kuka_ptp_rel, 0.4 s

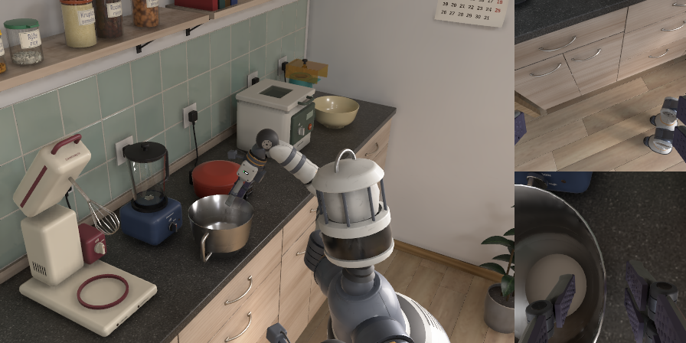R joints 117 119 121 101 94 103 17, 195 -609 133, 42 -13 -90, -55 -83 -14, 45. L joints 146 71 104 103 132 97 -16, 329 242 270, 26 -56 -78, -92 -39 -3, 120. Torso joints 402. Camera 516 863 1043, -23 -85 -48, -97 25 2

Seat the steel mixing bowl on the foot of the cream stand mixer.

R: PTP_REL {A1 1.23, A2 1.58, A3 -5.85, A4 1.70, A5 -0.89, A6 -4.57, A7 -0.24}
